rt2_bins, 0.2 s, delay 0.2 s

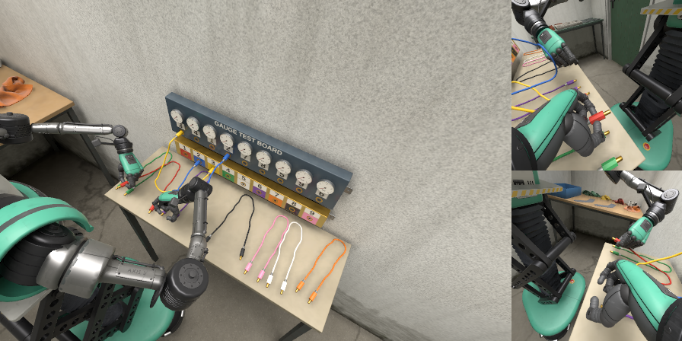R 321 -176 87, -44 3 -90, 2 100 3, 15, tips 17 26 107, 17 68 108, 6 44 74, -10 40 66, -21 39 60. L 351 63 66, -46 8 -89, 16 99 0, 3, tips 18 -35 105, 18 -60 106, 6 -46 62, -11 -43 55, -22 -42 50. Base. Camera 48 -645 967, 58 26 -77, 50 -86 8

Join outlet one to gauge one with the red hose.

0 128 128 128 128 128 128 217 128 128 128 128 128 128 128 128 128 128 128 128 128 128 128 128 128 128 128 128 128 255 128 128 128 128 128 128 128 128 128 128 128 128 128 128 128 128 128 128
